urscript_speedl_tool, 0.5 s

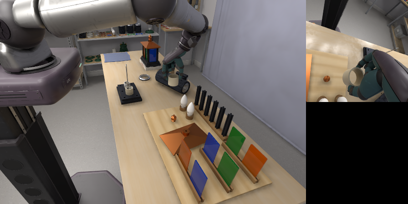R 94 341 699, 16 99 -2, -98 16 13, 27, tips 15 18 124, 15 74 125, 6 45 63, -10 43 56, -22 41 51. Base. Camera 578, 0 56 83, 100 -1 0

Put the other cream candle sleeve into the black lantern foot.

speedl(in_tool([-0.180, 0.154, -0.063, -0.02, -0.05, -0.25]), a=5)
rq_move(222)
set_thumb([0.000, 0.000, 0.000])
set_index([0.000, 0.000, 0.000])
set_middle([0.000, 0.000, 0.000])
set_ring([0.000, 0.000, 0.000])
set_little([0.000, 0.000, 0.000])
set_base([0.000, 0.000, 0.000])
